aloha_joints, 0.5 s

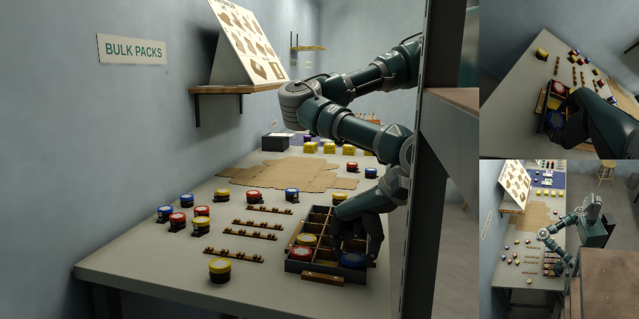R joints 74 -11 -112 113 -126 115 -23, 295 135 41, 2 0 -100, 87 -49 2, 23, tips 15 20 124, 15 71 126, 6 45 63, -10 43 56, -22 42 51. Torso joints 695. Base. Camera 427 739 367, 11 -97 -23, -99 -11 -3
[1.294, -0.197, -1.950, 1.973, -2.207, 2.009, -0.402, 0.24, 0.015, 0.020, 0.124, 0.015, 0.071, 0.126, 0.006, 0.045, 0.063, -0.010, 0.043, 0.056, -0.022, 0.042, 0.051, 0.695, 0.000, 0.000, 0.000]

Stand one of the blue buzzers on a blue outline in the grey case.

[1.294, -0.197, -1.951, 1.973, -2.207, 2.009, -0.401, 0.26, 0.015, 0.019, 0.124, 0.015, 0.073, 0.126, 0.006, 0.044, 0.063, -0.010, 0.042, 0.056, -0.021, 0.041, 0.051, 0.695, 0.000, 0.000, 0.000]
